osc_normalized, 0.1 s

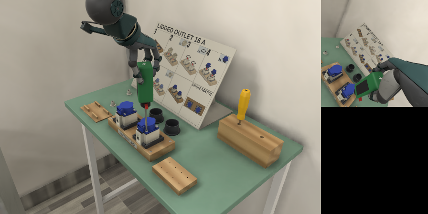R 265 -440 270, 0 -4 -100, 42 -91 4, 37, tips 3 22 123, 26 71 125, 7 76 125. Base. Camera -371 -174 608, 75 -38 -54, -44 -90 1

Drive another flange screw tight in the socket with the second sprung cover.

[0.011, 0.008, 0.001, -0.011, 0.012, 0.026, 0.55, 0.000, 0.000, 0.000, 0.000, 0.000, 0.000, 0.000, 0.000, 0.000, 0.000, 0.000, 0.000]
